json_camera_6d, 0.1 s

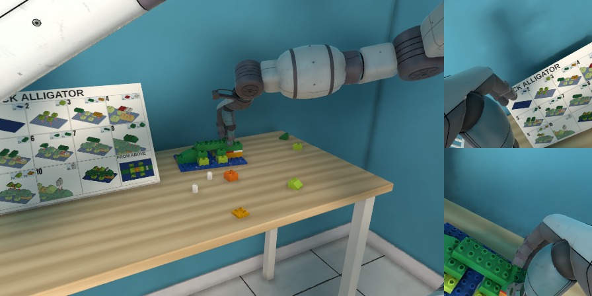R 17 -33 1132, -1 91 41, -31 -39 87, 25, tips 21 35 153, 29 81 154, 6 82 154. L -412 -190 646, -1 93 37, 53 32 -78, 119, tips 21 14 152, 30 -130 154, 6 -130 154. Base. Camera 1199, 1 -93 -37
{"right": {"position": [0.017, -0.033, 1.132], "rotation": [-0.951, 0.116, -0.287, -0.310, -0.389, 0.868], "gripper": 0.025, "thumb": [0.021, 0.035, 0.153], "index": [0.029, 0.081, 0.154], "middle": [0.006, 0.082, 0.154]}, "left": {"position": [-0.412, -0.190, 0.646], "rotation": [0.845, -0.187, 0.501, 0.534, 0.318, -0.783], "gripper": 0.119, "thumb": [0.021, 0.014, 0.152], "index": [0.030, -0.130, 0.154], "middle": [0.006, -0.130, 0.154]}, "base": [0.000, 0.000, 0.000]}

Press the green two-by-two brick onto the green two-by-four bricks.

{"right": {"position": [0.017, -0.019, 1.137], "rotation": [-0.951, 0.117, -0.288, -0.310, -0.386, 0.869], "gripper": 0.011, "thumb": [0.024, 0.063, 0.143], "index": [0.029, 0.063, 0.148], "middle": [0.006, 0.072, 0.151]}, "left": {"position": [-0.413, -0.190, 0.647], "rotation": [0.845, -0.187, 0.501, 0.534, 0.317, -0.783], "gripper": 0.119, "thumb": [0.021, 0.014, 0.152], "index": [0.030, -0.130, 0.154], "middle": [0.006, -0.130, 0.154]}, "base": [0.000, 0.000, 0.000]}
